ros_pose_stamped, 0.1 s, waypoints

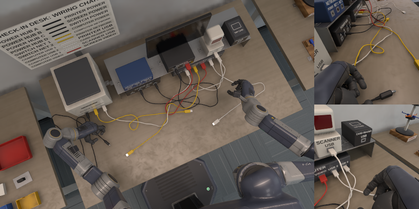R 421 -410 890, 39 25 -88, 54 -84 0, 13, tips 15 27 124, 15 67 125, 7 43 74, -10 40 66, -21 39 59. L 481 257 791, -43 -19 -88, -42 91 0, 11, tips 17 -28 107, 18 -65 108, 6 -44 74, -10 -40 66, -22 -40 59. Base. Camera 302 36 1996, 17 -8 -98, -42 -91 0
right_pose: {position: {x: 0.4206, y: -0.4097, z: 0.8899}, orientation: {x: -0.930, y: -0.275, z: -0.232, w: 0.068}}
right_gripper: {position: 0.0134}
right_thumb: {thumb_x: 0.0147, thumb_y: 0.0269, thumb_z: 0.1242}
right_index: {index_x: 0.0153, index_y: 0.0672, index_z: 0.1254}
right_middle: {middle_x: 0.0067, middle_y: 0.0434, middle_z: 0.0738}
right_ring: {ring_x: -0.0097, ring_y: 0.0404, ring_z: 0.0657}
right_little: {little_x: -0.0214, little_y: 0.0390, little_z: 0.0595}
left_pose: {position: {x: 0.4812, y: 0.2569, z: 0.7906}, orientation: {x: 0.207, y: -0.947, z: 0.050, w: 0.240}}
left_gripper: {position: 0.0110}
left_thumb: {thumb_x: 0.0168, thumb_y: -0.0285, thumb_z: 0.1067}
left_index: {index_x: 0.0176, index_y: -0.0655, index_z: 0.1078}
left_middle: {middle_x: 0.0060, middle_y: -0.0436, middle_z: 0.0738}
left_ring: {ring_x: -0.0096, ring_y: -0.0398, ring_z: 0.0664}
left_little: {little_x: -0.0216, little_y: -0.0395, little_z: 0.0591}
base: {forward: 0.0000, left: 0.0000, turn_left: 0.000}

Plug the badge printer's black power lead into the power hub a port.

right_pose: {position: {x: 0.4209, y: -0.4101, z: 0.8901}, orientation: {x: -0.932, y: -0.272, z: -0.232, w: 0.066}}
right_gripper: {position: 0.0132}
right_thumb: {thumb_x: 0.0142, thumb_y: 0.0268, thumb_z: 0.1243}
right_index: {index_x: 0.0146, index_y: 0.0669, index_z: 0.1249}
right_middle: {middle_x: 0.0066, middle_y: 0.0435, middle_z: 0.0735}
right_little: {little_x: -0.0213, little_y: 0.0390, little_z: 0.0600}
left_pose: {position: {x: 0.4755, y: 0.2541, z: 0.7890}, orientation: {x: 0.207, y: -0.947, z: 0.050, w: 0.240}}
left_gripper: {position: 0.0107}
left_index: {index_x: 0.0176, index_y: -0.0653, index_z: 0.1076}
left_middle: {middle_x: 0.0057, middle_y: -0.0439, middle_z: 0.0738}
left_ring: {ring_x: -0.0096, ring_y: -0.0409, ring_z: 0.0651}
left_little: {little_x: -0.0213, little_y: -0.0395, little_z: 0.0584}
base: {forward: 0.0002, left: -0.0001, turn_left: -0.001}
